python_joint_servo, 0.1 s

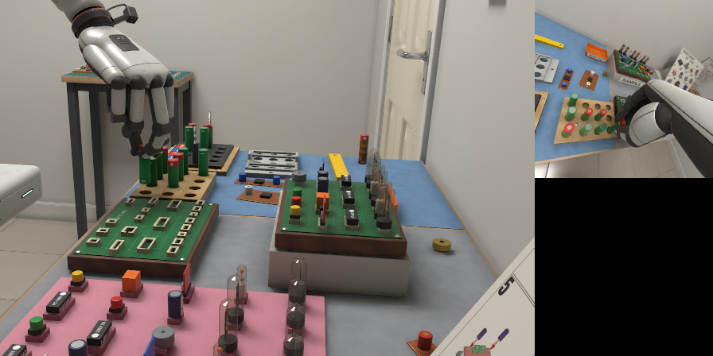R joints 4 -19 135 -38 38 36, 493 -71 100, 1 0 -100, 87 -50 1, 8, tips 21 52 176, 34 80 178, 9 82 178, -14 58 85, -30 58 76. Torso joints 366. Base. Camera 769 -942 338, -8 95 -31, 100 9 4
arm.servo_j([0.075, -0.340, 2.358, -0.672, 0.669, 0.623])
arm.gripper.move(0.008)
arm.move_thumb(0.021, 0.052, 0.176)
arm.move_index(0.034, 0.080, 0.178)
arm.move_middle(0.009, 0.082, 0.178)
arm.move_ring(-0.014, 0.058, 0.085)
arm.move_little(-0.030, 0.058, 0.076)
torso.move(0.366)
base.move(0.000, 0.000, 0.000)

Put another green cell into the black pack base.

arm.servo_j([0.034, -0.377, 2.285, -0.668, 0.808, 0.550])
arm.gripper.move(0.000)
arm.move_thumb(0.023, 0.064, 0.173)
arm.move_index(0.032, 0.074, 0.176)
arm.move_middle(0.009, 0.077, 0.176)
arm.move_ring(-0.014, 0.059, 0.081)
arm.move_little(-0.030, 0.059, 0.074)
